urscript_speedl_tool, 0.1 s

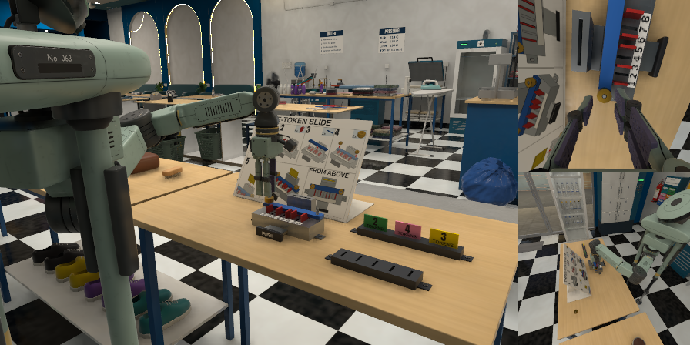R 18 321 1041, 0 100 0, -53 0 -85, 35. Base. Camera 415, -1 26 97, 100 3 0

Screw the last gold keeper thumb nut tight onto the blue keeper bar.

speedl(in_tool([-0.107, -0.009, -0.034, -0.01, 0.01, -0.61]), a=5)
rq_move(181)
set_base([0.000, 0.000, 0.00])
